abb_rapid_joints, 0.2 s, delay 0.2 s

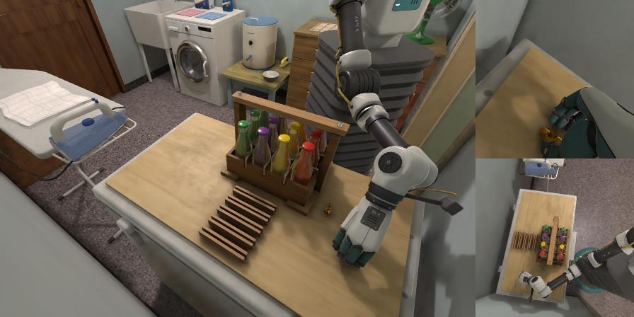R joints 37 1 50 -28 -62 53, 621 -314 883, 0 1 -100, 69 -72 0, 28, tips 15 25 124, 21 68 125, 4 69 125, -13 69 122, -28 72 109. Torso joints 448. Base. Camera 816 -608 1425, -71 7 -70, 13 99 -3
MoveAbsJ [37.3,1.3,49.9,-27.7,-62.4,53.3], vmax, fine, tool0;
g_MoveTo 28.4;
Set_thumb [15.2,25.3,124.4];
Set_index [20.7,68.5,125.5];
Set_middle [4.3,69.1,125.3];
Set_ring [-12.5,69.2,121.8];
Set_little [-27.6,71.5,109.1];
Set_torso [448.3];
Set_base [0.0,0.0,0.0];

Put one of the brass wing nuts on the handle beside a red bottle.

MoveAbsJ [37.5,1.3,48.0,-28.1,-60.9,54.3], vmax, fine, tool0;
g_MoveTo 14.0;
Set_thumb [15.3,33.5,124.5];
Set_index [20.7,59.2,125.6];
Set_middle [4.3,60.7,125.4];
Set_ring [-12.5,59.8,121.8];
Set_little [-27.7,63.0,109.1];
Set_base [0.1,0.0,0.0];
